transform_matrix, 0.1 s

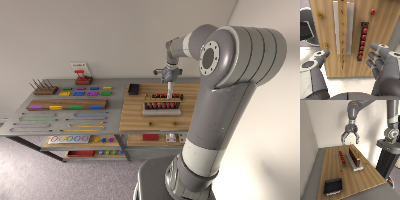R 568 -63 229, 6 -1 -100, 99 -14 6, 120, tips 0 -75 176, 30 68 177, 0 68 178, -30 68 178. Base. Camera 17 145 774, 65 -10 -76, -15 -99 0
matrix: 0.138 0.989 0.059 0.568 0.990 -0.138 -0.008 -0.063 0.000 0.059 -0.998 0.229; gripper: 0.120; thumb: 0.000 -0.075 0.176; index: 0.030 0.068 0.177; middle: 0.000 0.068 0.178; ring: -0.030 0.068 0.178
base: 0.000 0.000 0.000

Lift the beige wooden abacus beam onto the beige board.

matrix: 0.138 0.989 0.056 0.551 0.990 -0.138 -0.006 -0.035 0.001 0.056 -0.998 0.223; gripper: 0.103; thumb: 0.000 -0.068 0.175; index: 0.030 0.054 0.178; middle: 0.000 0.056 0.178; ring: -0.030 0.055 0.178
